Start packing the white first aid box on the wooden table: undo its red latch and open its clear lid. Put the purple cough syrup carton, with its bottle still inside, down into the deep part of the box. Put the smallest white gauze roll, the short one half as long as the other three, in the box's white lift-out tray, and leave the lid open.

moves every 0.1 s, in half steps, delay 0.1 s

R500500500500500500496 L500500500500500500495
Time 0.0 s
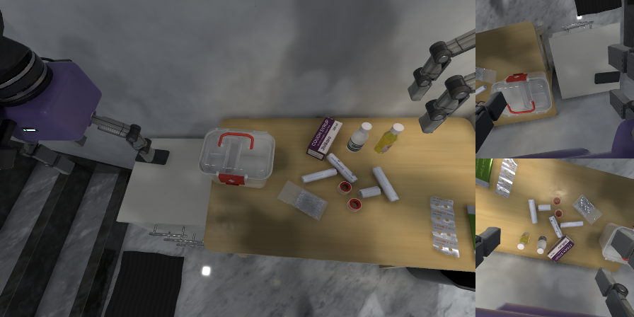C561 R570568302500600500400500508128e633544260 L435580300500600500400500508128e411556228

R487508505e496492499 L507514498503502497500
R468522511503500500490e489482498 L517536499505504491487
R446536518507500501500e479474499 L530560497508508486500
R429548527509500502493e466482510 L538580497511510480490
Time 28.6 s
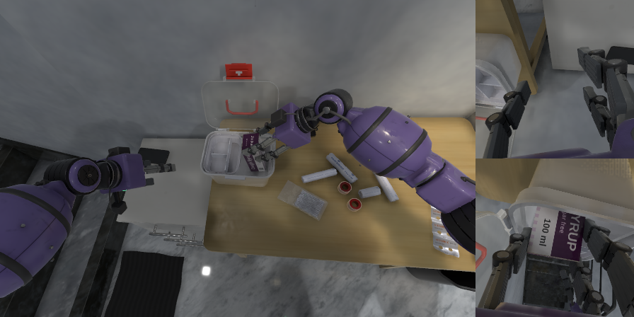C561 R495647342427568506491500400059e595613274 L424643323521587545403525498071e407558217

R499502480
R499504486
R500504494
hold
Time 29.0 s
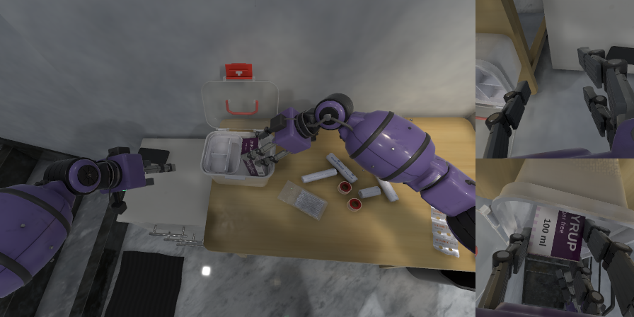C561 R495647339427568506491500400059e598614274 L424643323521587545403525498071e407558217

R500502500
hold
R499502499500500500515
hold
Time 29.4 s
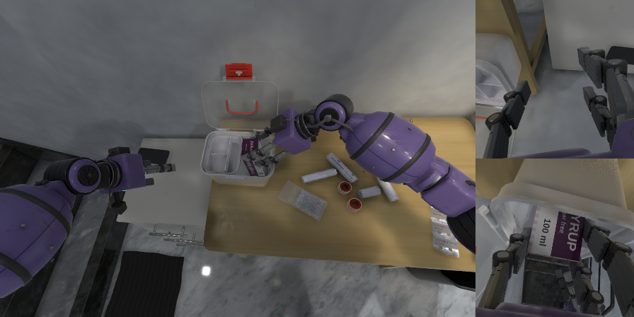C561 R495647338427568507491500400059e598614274 L424643323521587545403525498071e407558217

hold
hold
hold
hold
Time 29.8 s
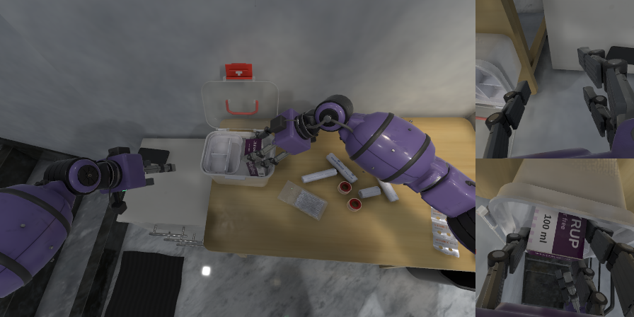C561 R495648338427568506491500400074e598615274 L424643323521587545403525498071e407558217

R501496501
R506482500
R510464501
R514446499
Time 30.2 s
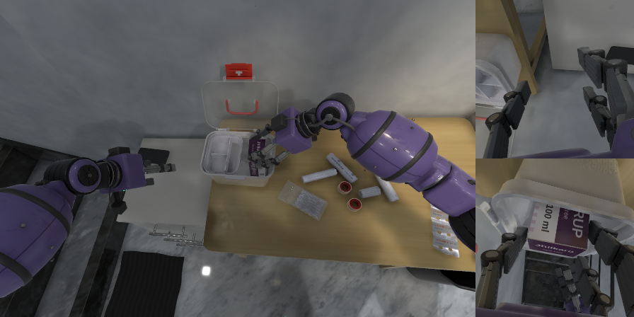C561 R496644339427568507491500400074e599613274 L424643323521587545403525498071e407558217

R520434496499498499500
R537436493498498496500
R553448487500496492495
R576474480501494484500
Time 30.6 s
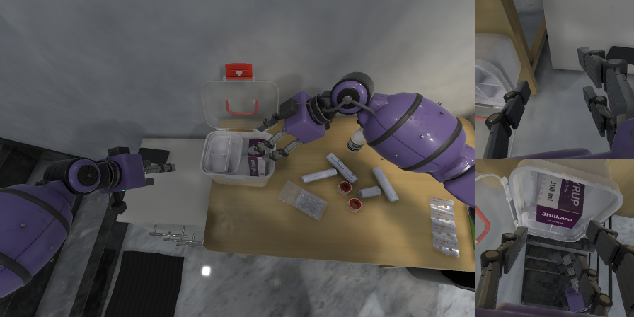C561 R504631337429571505492500400074e606606275 L424643323522587545403525498071e407558217

R592496474502492477492
R601510470502492474500
R601512470499492475489
R601512470499490475500
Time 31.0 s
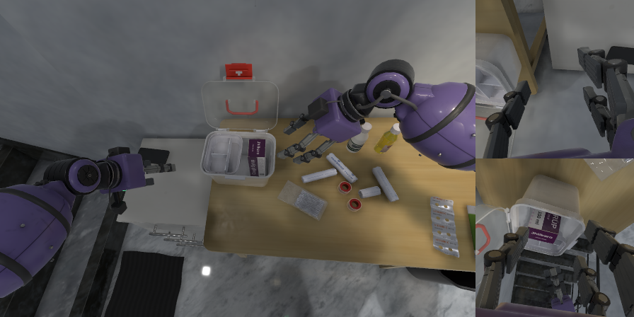C561 R525631331443582503498502400063e620601272 L424643323522587545403525498071e407558217

R601512470500490473497
R602510469500490473500
R601510468499492475497
R602510469499492475500
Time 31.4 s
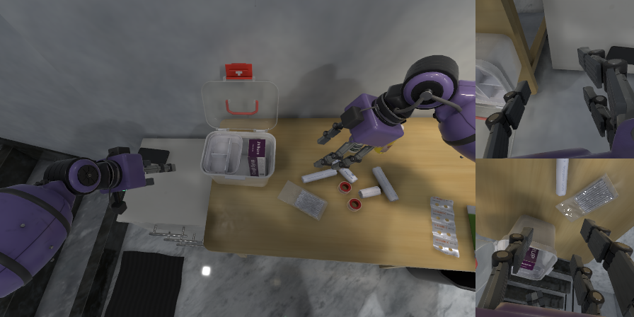C561 R547633324459591501504503400056e632596267 L424643323522587545403525498071e407558217

R601512470500490473496
R601512470500490473500
R599518469500492473497
R594534472500492473500
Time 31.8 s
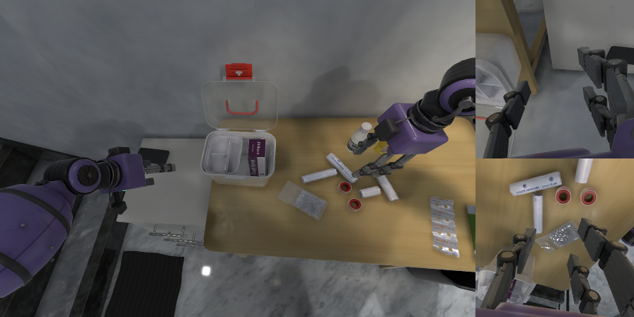C561 R569636317478597500511503401049e644591261 L424643323522587545403525498071e407558217

R581556477499490472497
R552580485499492475500
R524592495499494480500
R507584498499496486500
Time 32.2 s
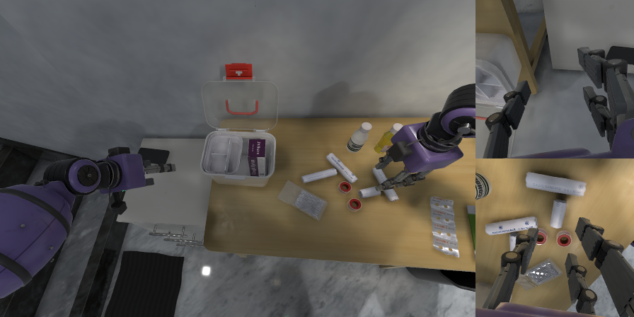C561 R581652313495600499517500402046e646595258 L424643323521587545403525498071e407558217

R503560500501498490500
R501532499501498493500
R500510500
hold
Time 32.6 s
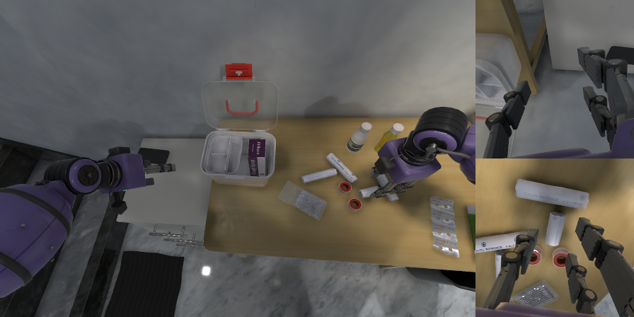C561 R581660313501600499519499402046e645598258 L424643323521587545403525498071e407558217

hold
R496514499501500501495
R493530496501500501494
R491542495
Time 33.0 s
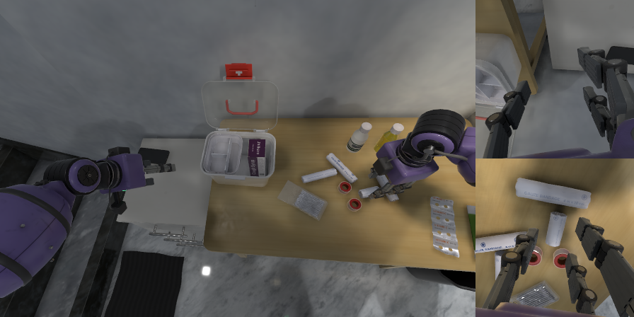C561 R580663313500600500519500402043e644600258 L424643323521587545403525498071e407558217

R494542497
R499540499
R499536499
R499528499501498501500
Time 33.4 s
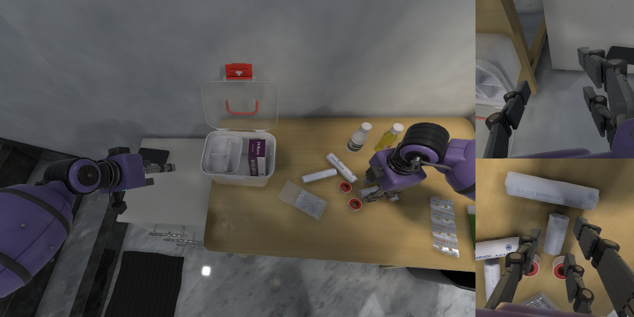C561 R580672313500600500519500402040e643604258 L424643323521587545403525498071e407558217

R500518500
R500510500
R500504500
hold
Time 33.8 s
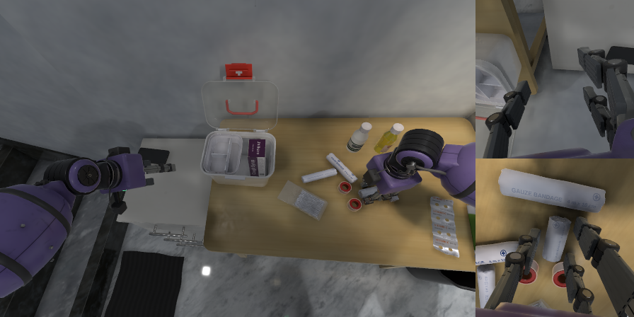C561 R579675313500600501520501402040e643606257 L424643323521587545403525498071e407558217

R500500500500500500476
hold
hold
hold
hold
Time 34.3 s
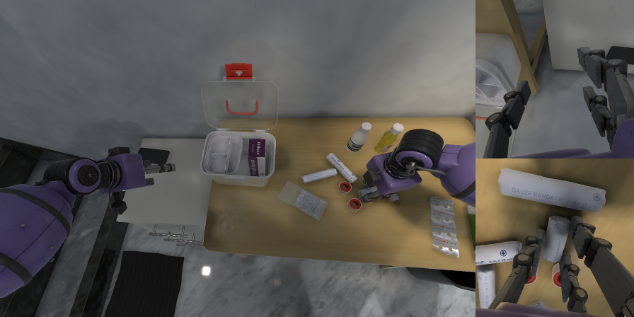C561 R579675313500600501520501402020e643606257 L424643323521587545403525498071e407558217

hold
hold
R501500501500500500494
hold
R500500500
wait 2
